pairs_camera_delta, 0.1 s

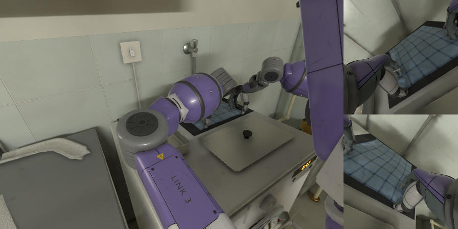R 297 -25 745, 5 87 49, -47 -41 78, 43, tips 15 18 124, 21 75 125, 4 76 125, -12 76 122. L 118 31 665, 5 87 49, 47 41 -78, 42, tips 15 -19 124, 21 -74 125, 4 -77 125, -12 -76 122. Base. Camera 376, -5 -87 -49

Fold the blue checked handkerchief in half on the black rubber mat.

R: position x=+1 y=+6 z=+3 rotation rx=-0.6 ry=+0.1 rz=-0.3 grip=-16 thumb thumb_x=+0 thumb_y=+10 thumb_z=+0 index index_x=+0 index_y=-9 index_z=+0 middle middle_x=+0 middle_y=-10 middle_z=+0 ring ring_x=+0 ring_y=-11 ring_z=+0 | L: position x=+1 y=+6 z=+2 rotation rx=-0.6 ry=+0.0 rz=-0.1 grip=-11 thumb thumb_x=+0 thumb_y=-10 thumb_z=+0 index index_x=+0 index_y=+9 index_z=+1 middle middle_x=-1 middle_y=+0 middle_z=+0 ring ring_x=+0 ring_y=+11 ring_z=+0
